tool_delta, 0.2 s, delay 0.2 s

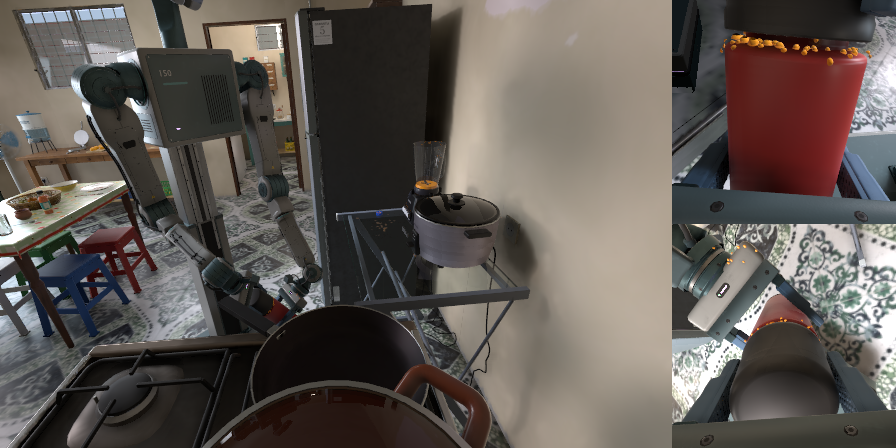R -294 666 849, 37 85 38, -8 44 -90, 73. L -266 766 883, -69 59 -42, -58 -11 81, 74. Camera 1422, -2 42 91, 100 6 0

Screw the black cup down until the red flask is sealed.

R500500499500499501518 L500500498500500500490
